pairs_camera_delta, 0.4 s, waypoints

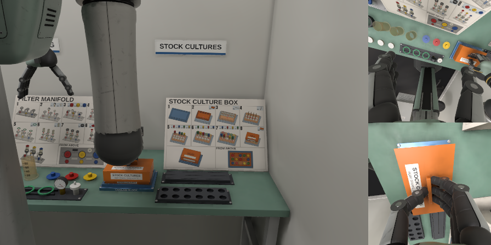R -200 135 974, -2 91 41, 2 -40 91, 3, tips 0 -11 145, 23 10 147, 0 10 146, -23 10 147. L -466 -105 914, -1 95 31, 98 -5 18, 126, tips 0 76 145, 23 -74 147, 0 -74 147, -23 -74 147. Base. Camera 529, 1 -95 -32

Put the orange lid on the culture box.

R: position x=+0 y=-4 z=-1 grip=+5 thumb thumb_x=+0 thumb_y=-4 thumb_z=+0 index index_x=+0 index_y=+3 index_z=+0 middle middle_x=+0 middle_y=+3 middle_z=+0 ring ring_x=+0 ring_y=+3 ring_z=+0 | L: position x=+0 y=+0 z=+0 rotation rx=-0.1 ry=+0.0 rz=+0.0 | base forward=+0 left=+0 turn_left=+0.0
